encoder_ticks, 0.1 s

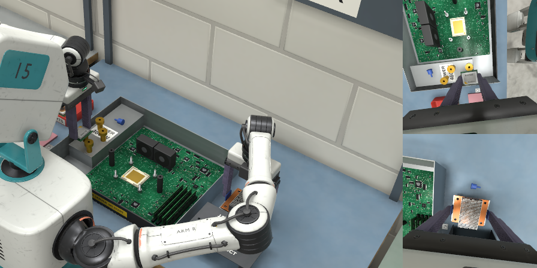R joints 112 52 -107 85 -77 91 -150, 511 -331 33, 0 1 -100, 3 -100 -1, 113. L joints 123 38 -102 110 -63 91 -18, 392 147 98, 0 0 -100, -100 -6 0, 45. Torso joints 218. Base. Camera -529 -819 1265, 64 40 -66, 58 -81 7
3319,2636,826,3015,1177,3084,339,113,3450,2485,887,3294,1335,3079,1841,45,218,0,0,2048

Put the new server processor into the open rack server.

3320,2636,827,3016,1178,3085,339,103,3456,2408,876,3256,1351,3044,2061,35,218,0,0,2048
